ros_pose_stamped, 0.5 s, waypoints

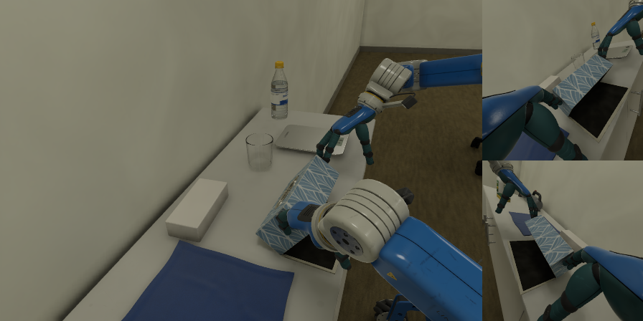R 486 -42 102, -5 29 -96, 93 36 5, 96, tips 15 -12 123, 20 104 124, 4 106 125. L 540 246 103, -13 -29 -95, -83 55 -6, 96, tips 15 12 123, 20 -105 124, 4 -106 125. Camera 535 680 536, 25 -82 -52, -97 -25 -6
right_pose: {position: {x: 0.4860, y: -0.0417, z: 0.1021}, orientation: {x: -0.556, y: -0.818, z: -0.104, w: 0.104}}
right_gripper: {position: 0.0960}
right_thumb: {thumb_x: 0.0151, thumb_y: -0.0120, thumb_z: 0.1231}
right_index: {index_x: 0.0201, index_y: 0.1044, index_z: 0.1242}
right_middle: {middle_x: 0.0041, middle_y: 0.1063, middle_z: 0.1253}
left_pose: {position: {x: 0.5396, y: 0.2460, z: 0.1032}, orientation: {x: 0.461, y: -0.872, z: 0.100, w: 0.130}}
left_gripper: {position: 0.0960}
left_thumb: {thumb_x: 0.0151, thumb_y: 0.0120, thumb_z: 0.1231}
left_index: {index_x: 0.0199, index_y: -0.1055, index_z: 0.1242}
left_middle: {middle_x: 0.0041, middle_y: -0.1062, middle_z: 0.1253}

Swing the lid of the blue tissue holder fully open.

right_pose: {position: {x: 0.5434, y: -0.0532, z: 0.0973}, orientation: {x: -0.553, y: -0.820, z: -0.107, w: 0.104}}
right_thumb: {thumb_x: 0.0150, thumb_y: -0.0120, thumb_z: 0.1231}
right_index: {index_x: 0.0239, index_y: 0.1097, index_z: 0.1225}
left_pose: {position: {x: 0.5962, y: 0.2318, z: 0.0970}, orientation: {x: 0.458, y: -0.874, z: 0.102, w: 0.129}}
left_thumb: {thumb_x: 0.0151, thumb_y: 0.0119, thumb_z: 0.1231}
left_index: {index_x: 0.0239, index_y: -0.1076, index_z: 0.1231}
